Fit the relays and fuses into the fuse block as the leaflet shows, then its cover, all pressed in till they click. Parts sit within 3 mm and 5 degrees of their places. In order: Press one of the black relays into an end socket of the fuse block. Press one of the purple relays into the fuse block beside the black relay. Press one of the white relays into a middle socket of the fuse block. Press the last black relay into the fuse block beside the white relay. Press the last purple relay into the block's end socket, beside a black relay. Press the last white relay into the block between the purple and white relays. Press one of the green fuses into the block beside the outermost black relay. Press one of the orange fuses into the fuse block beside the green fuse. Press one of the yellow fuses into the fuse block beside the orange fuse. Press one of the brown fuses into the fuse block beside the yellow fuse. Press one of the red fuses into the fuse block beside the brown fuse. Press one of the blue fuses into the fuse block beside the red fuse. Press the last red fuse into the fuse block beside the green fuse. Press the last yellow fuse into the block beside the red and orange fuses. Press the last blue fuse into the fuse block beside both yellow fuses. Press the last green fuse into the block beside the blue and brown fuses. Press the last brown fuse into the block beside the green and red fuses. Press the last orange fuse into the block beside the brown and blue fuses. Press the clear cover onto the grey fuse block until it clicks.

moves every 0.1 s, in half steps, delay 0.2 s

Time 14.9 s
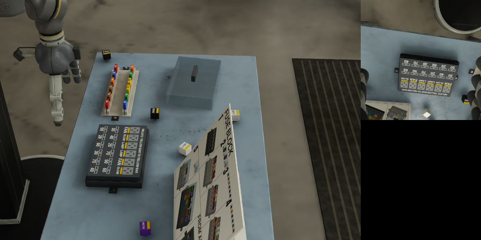C539 R422723550500600500497500600152t500408676i530590678m500590678r470590678e373581593

hold
Ri500503499r500503499
Ri500513494r500513494
Ri500520490r500520490
Ri500528483r500528483
Ri500521485r500521485
Ri500511491r500511491
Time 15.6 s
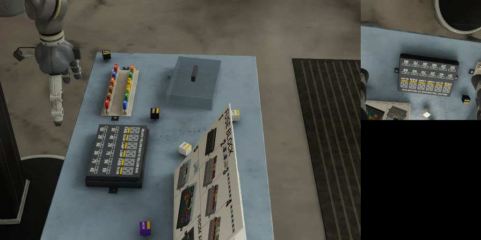C539 R422723550500600500497500600152t500407676i530611668m500590678r470611668e373581593

Ri500505496r500505496
Ri500503497r500503497
Rt500501500i500507494m500499500r500507494
R502502508500502500500t500509500m500491500
R506504517500504500500t500512500m500488500
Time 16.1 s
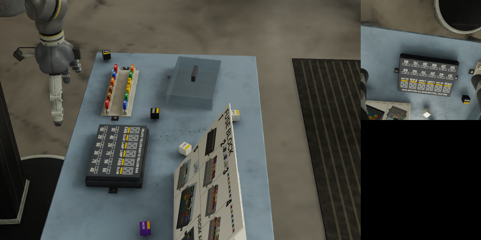C539 R422723550500600500497500600152t500408676i530619662m500590678r470619662e373581593

R512508534500508500500t500511499m500489499
R516512550500514500500t500509499m500490499
R519516564500516500500t500507500m500489500
R523518573500518500500t500507500m500488500
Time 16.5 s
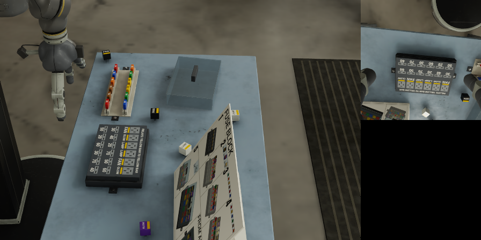C539 R425725557500600500504500600131t500421676i530625657m500575678r470625657e375579596

R524518575500520500500t500507500m500488500
R525518577500520500500t500507500m500488500
R525518577500520500500t500508500m500488500
R525520577500518500500t500508500m500488500
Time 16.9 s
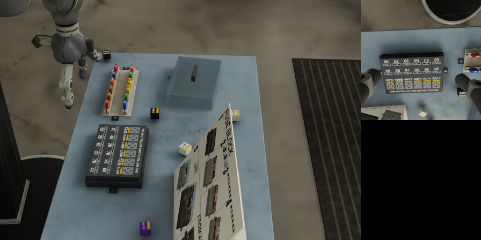C539 R430729574500600500519500598108t500429676i530625657m500560678r470625657e383578601

R525520577500518500500t500509500m500488500
R525518577502520499500t500509499m500488500
R522518576502520499500t500510499m500488500
R522520576500520500500t500510500m500488500
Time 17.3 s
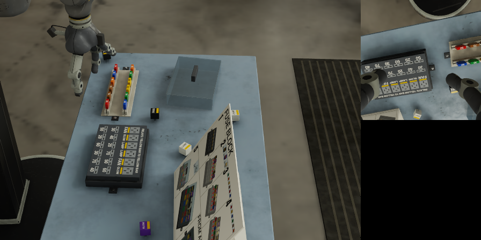C539 R435734591500600500534500594084t500438676i530625657m500546678r470625657e392577608

R523520578500520500500t500510500m500495500
R525518577500518500500t500511500m500495500
R521520578500518500500t500512500
R518520577502520499500t500512500
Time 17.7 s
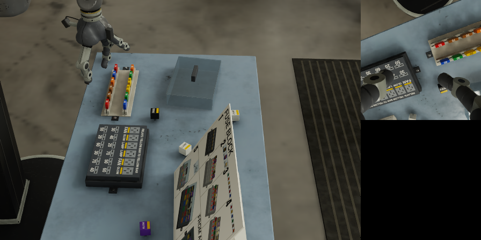C539 R441738608500600500548501588063t500449676i530625657m500536678r470625657e403578616

R514518577502520499500t500512500
R508518580500520500500t500505499i500498501m500490498r500498501
R502520581500520500500t500503500i500499500m500499500r500499500
R498520580500520500500t500506499i500499500m500493498r500499500
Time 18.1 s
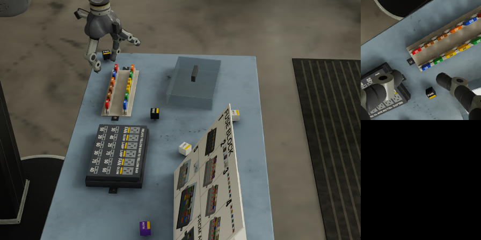C539 R444742625500600500562500579047t500462676i530624658m500532678r470624658e412580627

R495518579500518500500t500502500i500502499m500505501r500502499
R493518580502518499500m500504501
R491520581502520499500
R491520579500520500500
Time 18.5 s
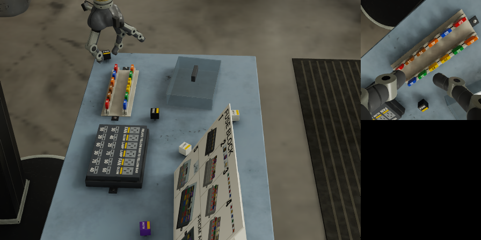C539 R443747644500600500573500568044t500465675i530625657m500532678r470625657e419582642

R492518579500518500500
R493518580500518500500
R493518580500520500500
R491520579502520499500
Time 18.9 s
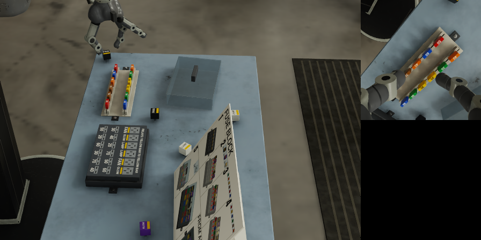C539 R441751661499600500583501556045t500464675i530625657m500533678r470625657e423585658

R491520579501518497500
R491518579500518500500
R491518581500520500500
R493520580502520499500
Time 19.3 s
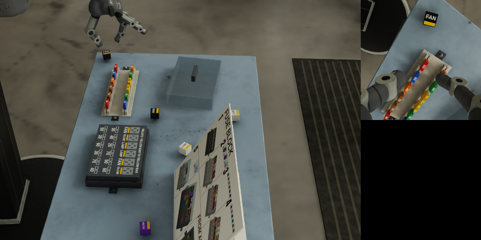C539 R439756679500600499591501542045t500464675i530625657m500533678r470625657e423589674

R493524570502516499500
R495532555502512499500
R497534537502508499500
R498532514500504500500
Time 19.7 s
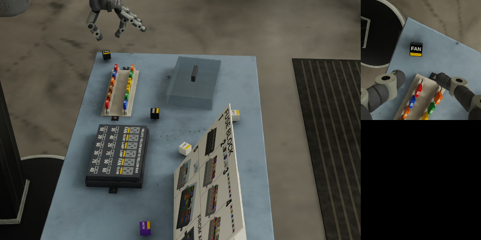C539 R438762695500600500595500530045t500464675i530625657m500533678r470625657e423595688

R499520503
R499508498
hold
hold
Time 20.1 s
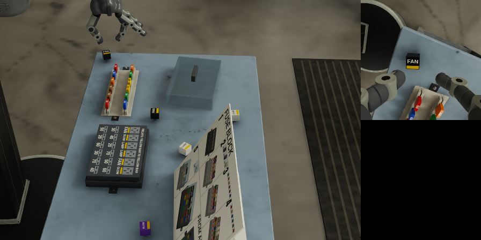C539 R437766697500600500596500528045t500464675i530625657m500533678r470625657e425599691

R500500500
R496512500
R488526499
R486536498
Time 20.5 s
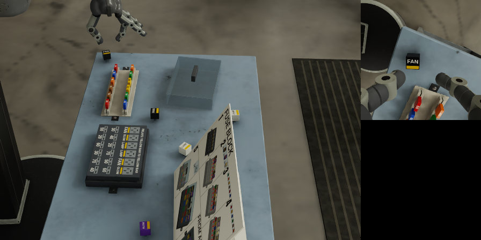C539 R437767697500600500596500528045t500464675i530625657m500533678r470625657e426600691

R486540498
R488540499
R493538499
R496536500
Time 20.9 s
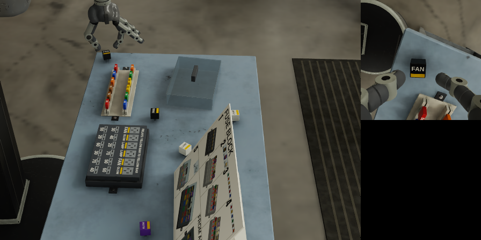C539 R434776696500600500596500528045t500464675i530625657m500533678r470625657e431608694

R498530501
R500516500
hold
hold
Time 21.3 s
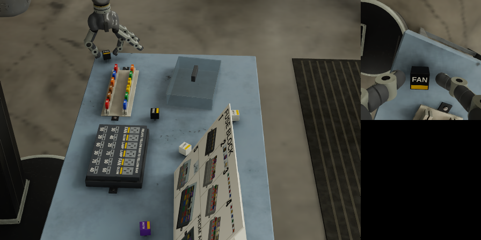C539 R434782697500600500596500528045t500464675i530625657m500533678r470625657e434614695

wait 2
Rt500507501m500491500
Rt500511501m500488500
Rt500511500m500488500
Rt500506500m500494500
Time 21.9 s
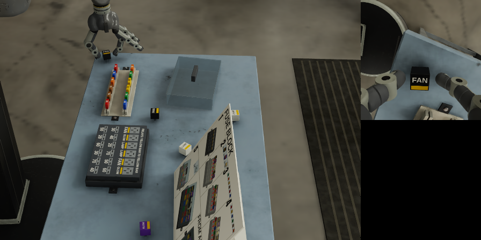C539 R434782696500600500596500528039t500467676i530625657m500529678r470625657e434614695

Rm500497500
Rt500508497i500498501m500487495r500498501
Rt500516494i500495505m500475489r500495505
Rt500520492i500493506m500470486r500493506
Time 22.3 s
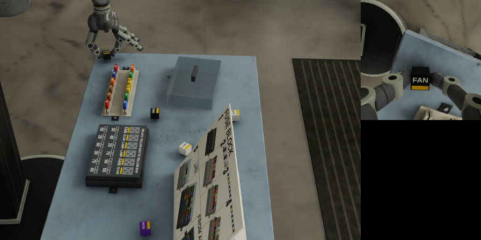C539 R434782696500600500596500528025t500474676i530625657m500522679r470625657e434614695

Ri500492506m500472487r500492506
Rt500520493i500492506m500471487r500492506
Ri500492506m500470486r500492506
Ri500492505r500492505
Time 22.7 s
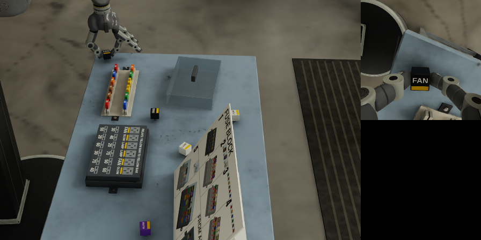C539 R434782696500600500596500528022t500475675i530616664m500520678r470616664e434614695

Ri500492505r500492505
Rt500519493i500492505m500471487r500492505
Ri500492505r500492505
Rt500518493i500492504r500492504
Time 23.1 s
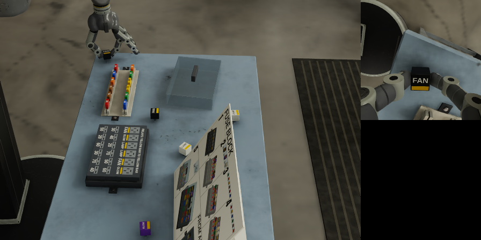C539 R434782696500600500596500528021t500476675i530606670m500520678r470606670e434614695

R500490500
R500472500
R500450500i500497501m500472487r500497501
R500430500
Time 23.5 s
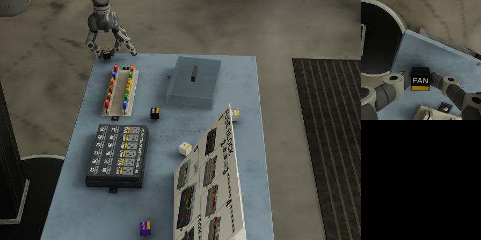C539 R434781696500600500596500528021t500476675i530598675m500520678r470598675e433611694

R501418493500502500500
R505416482500508500500
R511434462501518502500
R518464439501528502500
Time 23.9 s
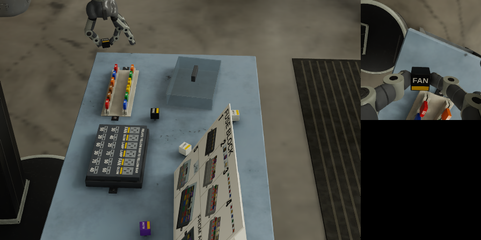C539 R434765695501600500596499527021t500476675i530595676m500521678r470595676e423595688

R523486425498534501500
R524496423498536501500
R523500425500536500500
R522500424500536500500
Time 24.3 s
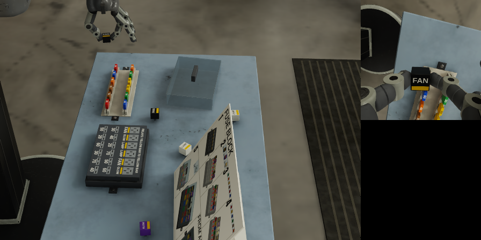C539 R438757682500600500600500505021t500476675i530595676m500521678r470595676e424590675

R521500422500536500500
R522500424500536500500
R523500425498536501500
R521500426498534501500
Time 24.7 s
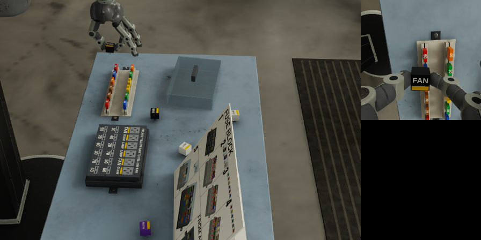C539 R443757665500600500597500477021t500476675i530595676m500521678r470595676e428590661

R521500426500534500500
R522500424499536498500
R522500424499536498500
R520500425500536500500
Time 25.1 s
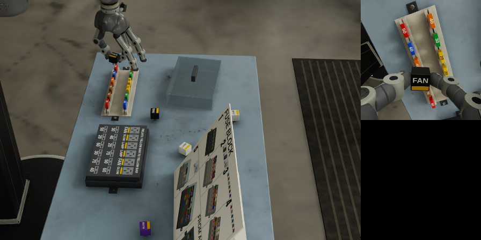C539 R448757648500600500587500451021t500476675i530595676m500521678r470595676e430591650

R523500425500536500500
R522500424500534500500
R520498425500534500500
R523498425499536498500
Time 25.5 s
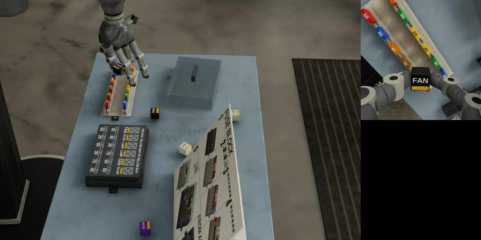C539 R453757631500600500570500429021t500476675i530595676m500521678r470595676e431593639

R523500425497536499500
R520500425500536500500
R521500426500534500500
R522500424500534500500
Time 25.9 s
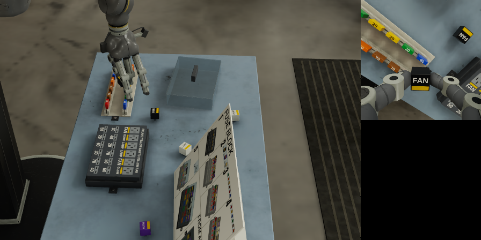C539 R457757614500600500548500412021t500476675i530595676m500521678r470595676e431595632

R523500425500536500500
R522498424497536499500
R520500425497534499500
R521504426499534498500
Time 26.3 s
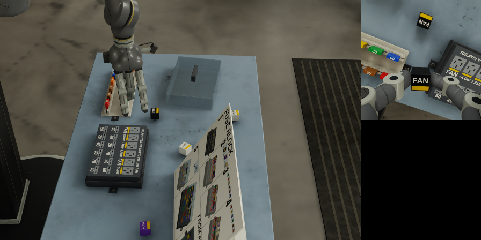C539 R462757597500600500522500402021t500476675i530595676m500521678r470595676e434599627

R519520436499530498500
R513542457500520500500
R508552479500512500500
R503546492
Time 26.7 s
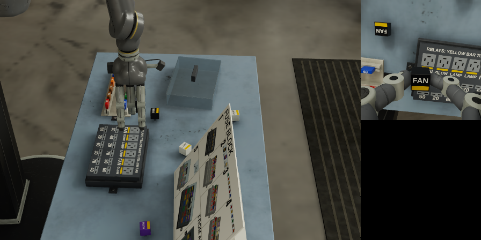C539 R467761582500600500498500400021t500476675i530595676m500521678r470595676e438608622

R500530500
R498512501
hold
hold
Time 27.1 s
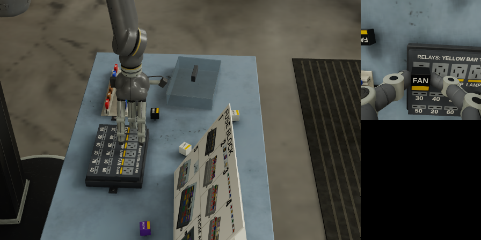C539 R467769581500600500494500400021t500476675i530595676m500521678r470595676e440613619

hold
R497506499
R495512498500502500500
R497512499
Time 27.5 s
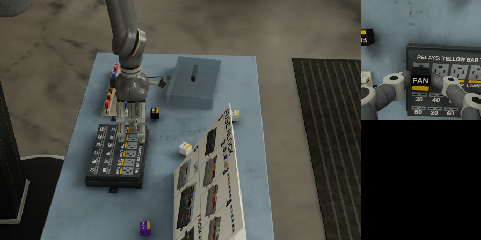C539 R467770580500600500494500400021t500476675i530595676m500521678r470595676e440613618

R500510500
R500510500
R500508500
R500506500
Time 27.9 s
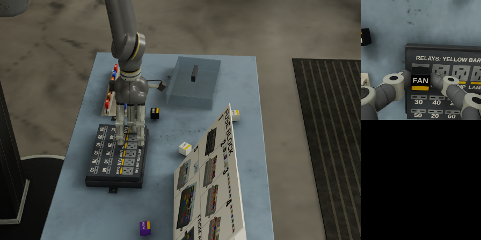C539 R467773580500600500493500400021t500476675i530595676m500521678r470595676e441615617

hold
hold
R500508500
R500512500
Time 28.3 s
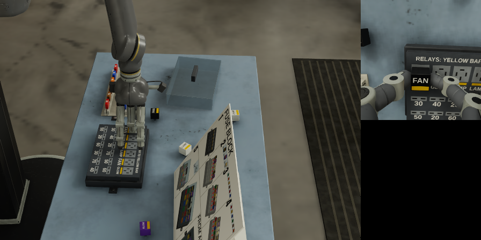C539 R467773580500600500493500400021t500476675i530595676m500521678r470595676e441616617

R498516501
R498520501t500519493m500470487
R500522500
R500524500t500521492m500467485
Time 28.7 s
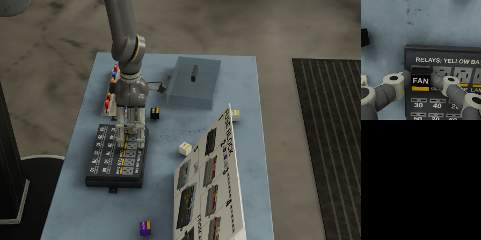C539 R467774580500600500494500400021t500476675i530595676m500521677r470595676e441617616

hold
R500516500t500522491m500466484
R500510500
R500502500
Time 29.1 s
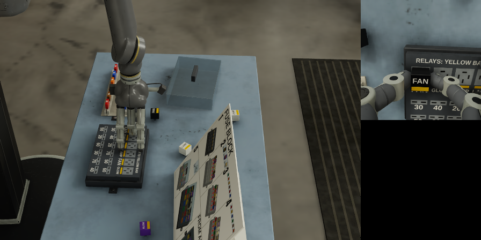C539 R467775580501600500494500400021t500476675i530595676m500520677r470595676e441618616

R500498500
R500494500
hold
hold
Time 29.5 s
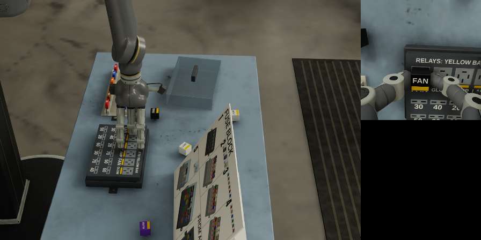C539 R467775580500600500493500400021t500476675i530595676m500520677r470595676e441617617

R500496500t500517494m500474489
R500500500t500506498m500491497
Rt500499500m500501500
R500498500t500498500m500502500
R500484500t500497500m500503500
R503464501500498500500t500500499m500499500
R514448507500492500500t500495500i500504498m500505500r500504498
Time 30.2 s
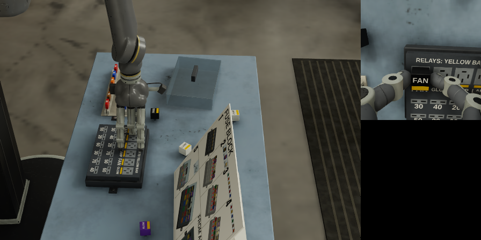C539 R467774580500600500493500400026t500473676i530595676m500523678r470595676e441616617

R532442512498482501500t500492500i500515492m500509500r500515492
R549462515498474501500i500520488m500509500r500520488
R559486519498468501500i500519488m500506500r500519488
R560498516498466501500i500515489r500515489
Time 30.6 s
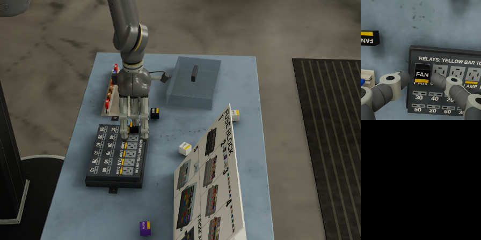C539 R472763582501600499503499400038t500468675i530604671m500529678r470604671e440610623

R562500511497464499500i500510493r500510493
R560502505497464499500i500506495r500506495
R559500499497466499500
R559500495497466499500
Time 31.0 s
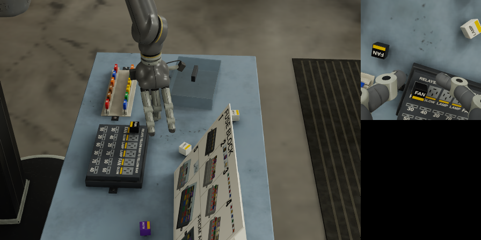C539 R485762585501600497530497405045t500465675i530623659m500533678r470623659e443614626

R558500493497466497500i500501499
R557500494497466497500
R558500493497466497500
R558500488497466497500
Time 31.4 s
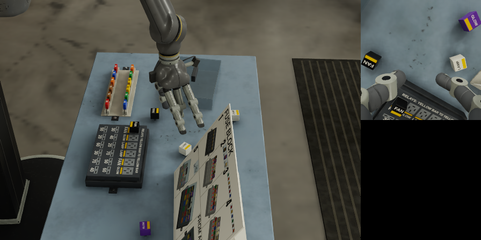C539 R498763584503600496554495416045t500465675i530624657m500533678r470624657e445619625

R558500486498466496500
R557500480498466496500
R556500474498466496500
R555504470498466496500
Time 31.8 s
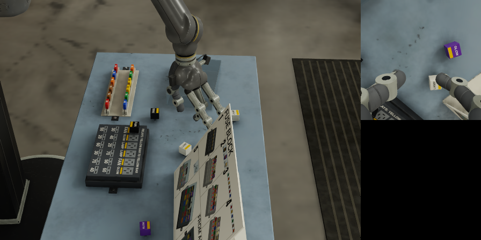C539 R512763581505600495574493434045t500465675i530625657m500533678r470624657e447626622

R551510467498468496500
R541530474498474496500
R528546480498482496500
R515548491
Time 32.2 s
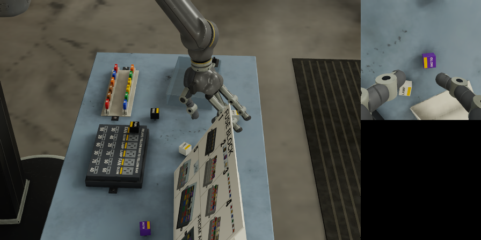C539 R523764574508600496589491455045t500465675i530625657m500533678r470624657e449638615

R505538496
R498522501499500498500
hold
R500500500
